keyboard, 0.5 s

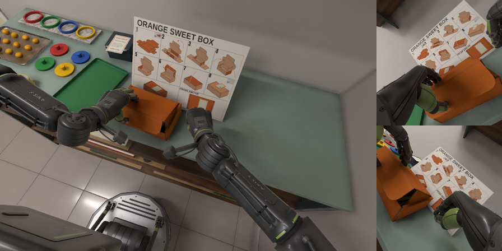R 43 545 293, -6 93 35, -15 -36 92, 0, tips 14 43 123, 21 52 126, 4 50 125, -12 51 121, -28 53 109. L -168 532 334, 13 93 33, -34 36 -87, 58, tips 15 -10 124, 21 -83 126, 4 -84 126, -13 -84 122, -27 -86 109. Base. Camera 1510, 6 89 46, 100 -6 0

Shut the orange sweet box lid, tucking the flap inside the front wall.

L> f1 k1 x21 thumb -1 -6 0 index 0 1 0 middle 0 0 -1 ring 0 3 0 little 0 3 0
